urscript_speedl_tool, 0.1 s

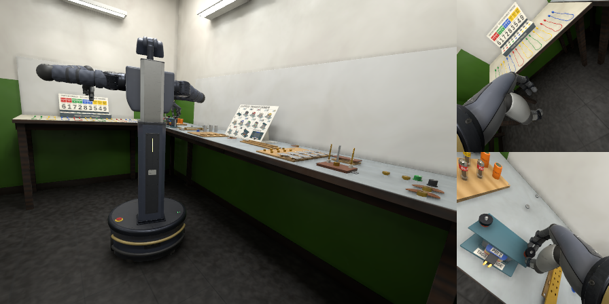R -505 97 2059, 1 100 1, 64 -1 77, 19, tips 14 28 124, 24 63 125, 6 62 124, -10 42 56, -22 42 51. L -1063 -1 1672, 0 100 0, 54 0 -84, 42, tips 15 -18 125, 24 -75 125, 6 -76 125, -10 -40 66, -21 -39 59. Base. Camera 1025, 2 19 98, 100 -8 0

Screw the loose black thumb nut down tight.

speedl(in_tool([0.005, -0.001, 0.007, 0.01, 0.08, -2.08]), a=5) # right
rq_move(192) # right
set_thumb([0.004, -0.023, 0.005]) # right
set_index([0.000, 0.000, 0.000]) # right
set_middle([0.000, 0.000, 0.000]) # right
set_ring([0.000, 0.000, 0.000]) # right
set_little([0.000, 0.000, 0.000]) # right
speedl(in_tool([0.000, 0.000, 0.000, 0.00, 0.00, 0.00]), a=5) # left
rq_move(143) # left
set_thumb([0.000, 0.000, 0.000]) # left
set_index([0.000, 0.000, 0.000]) # left
set_middle([0.000, 0.000, 0.000]) # left
set_ring([0.000, 0.000, 0.000]) # left
set_little([0.000, 0.000, 0.000]) # left
set_base([0.000, 0.000, 0.00])
